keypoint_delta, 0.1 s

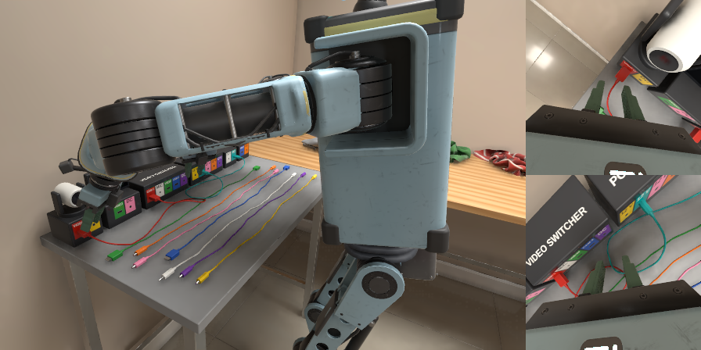R -219 424 996, -24 91 34, 83 1 55, 32. L -412 434 680, -42 91 2, 5 0 100, 32. Base. Camera 1320, 1 39 92, 100 -4 0

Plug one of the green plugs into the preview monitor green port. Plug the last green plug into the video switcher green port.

R526502541511500516520499501 L507497505492499482509499483 B500500500
